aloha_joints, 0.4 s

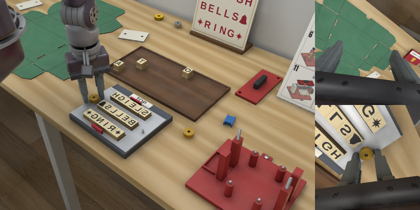R joints 2 47 45 99 0 -10 -41, 319 -197 835, -1 0 -100, -64 77 1, 30. L joints 1 20 36 87 0 37 -1, 459 199 1052, 0 0 -100, 0 100 0, 94. Torso joints 838. Base. Camera -277 -563 1396, 71 23 -66, 30 -95 -1
[0.025, 0.352, 0.620, 1.518, -0.001, 0.651, -0.024, 1.00, 0.032, 0.815, 0.778, 1.729, -0.005, -0.173, -0.719, 0.32, 0.838, 0.000, 0.000, 0.000]

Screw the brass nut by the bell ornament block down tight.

[0.025, 0.353, 0.620, 1.518, -0.001, 0.651, -0.024, 1.00, 0.017, 0.805, 0.801, 1.743, 0.000, -0.207, -1.608, 0.32, 0.838, 0.000, 0.000, 0.000]
